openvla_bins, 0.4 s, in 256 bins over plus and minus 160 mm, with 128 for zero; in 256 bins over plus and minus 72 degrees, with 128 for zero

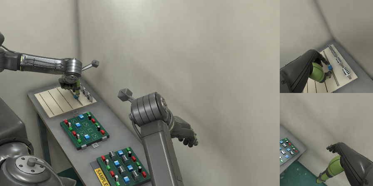R 75 148 873, -6 81 59, 73 -37 57, 96, tips 15 -12 123, 21 106 124, 4 106 125, -13 107 122, -28 104 102. L -289 -4 1484, 6 77 64, 52 52 -67, 14, tips 15 -26 124, 15 -67 126, 7 -44 75, -10 -41 66, -21 -39 59. Base. Camera 940, 6 -80 -59

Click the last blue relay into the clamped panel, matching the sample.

128 128 128 128 128 128 255 128 128 128 128 128 128 128 128 128 128 128 128 128 128 128 126 127 134 128 125 126 38 128 128 128 128 128 128 128 128 128 128 128 128 128 128 128 128 128 128
